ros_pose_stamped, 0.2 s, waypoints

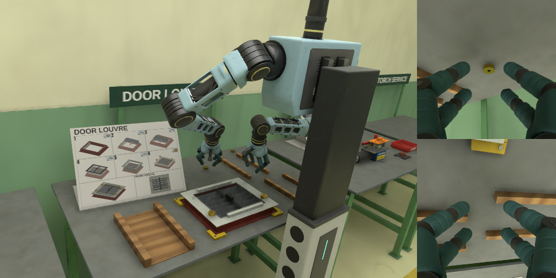R 270 -64 91, 19 -24 -95, 98 12 16, 37, tips 18 -26 131, 19 27 131, -19 26 131, -19 -26 131. L 426 78 83, 40 -27 -88, 62 78 4, 37, tips 19 27 131, 19 -26 131, -19 -26 131, -19 26 131. Base. Camera -606 924 685, 73 -59 -35, -60 -79 9
right_pose: {position: {x: 0.2701, y: -0.0636, z: 0.0915}, orientation: {x: 0.662, y: 0.734, z: -0.025, w: 0.151}}
right_gripper: {position: 0.0371}
right_thumb: {thumb_x: 0.0182, thumb_y: -0.0265, thumb_z: 0.1312}
right_index: {index_x: 0.0186, index_y: 0.0268, index_z: 0.1314}
right_middle: {middle_x: -0.0186, middle_y: 0.0260, middle_z: 0.1310}
right_ring: {ring_x: -0.0186, ring_y: -0.0262, ring_z: 0.1308}
left_pose: {position: {x: 0.4257, y: 0.0784, z: 0.0825}, orientation: {x: 0.324, y: 0.913, z: -0.063, w: 0.240}}
left_gripper: {position: 0.0368}
left_thumb: {thumb_x: 0.0188, thumb_y: 0.0267, thumb_z: 0.1307}
left_index: {index_x: 0.0186, index_y: -0.0263, index_z: 0.1309}
left_middle: {middle_x: -0.0186, middle_y: -0.0264, middle_z: 0.1312}
left_ring: {ring_x: -0.0186, ring_y: 0.0261, ring_z: 0.1313}
base: {forward: 0.0000, left: 0.0000, turn_left: 0.000}

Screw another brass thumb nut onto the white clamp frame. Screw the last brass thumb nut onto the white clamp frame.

right_pose: {position: {x: 0.3370, y: -0.0973, z: 0.0893}, orientation: {x: 0.537, y: 0.820, z: -0.017, w: 0.198}}
right_gripper: {position: 0.0372}
right_thumb: {thumb_x: 0.0183, thumb_y: -0.0267, thumb_z: 0.1313}
right_index: {index_x: 0.0186, index_y: 0.0275, index_z: 0.1314}
right_middle: {middle_x: -0.0186, middle_y: 0.0260, middle_z: 0.1311}
right_ring: {ring_x: -0.0186, ring_y: -0.0258, ring_z: 0.1312}
left_pose: {position: {x: 0.4765, y: 0.0476, z: 0.0722}, orientation: {x: 0.232, y: 0.932, z: -0.063, w: 0.270}}
left_gripper: {position: 0.0367}
left_thumb: {thumb_x: 0.0188, thumb_y: 0.0268, thumb_z: 0.1307}
left_middle: {middle_x: -0.0186, middle_y: -0.0261, middle_z: 0.1312}
left_ring: {ring_x: -0.0186, ring_y: 0.0254, ring_z: 0.1313}
base: {forward: 0.0000, left: 0.0001, turn_left: 0.000}
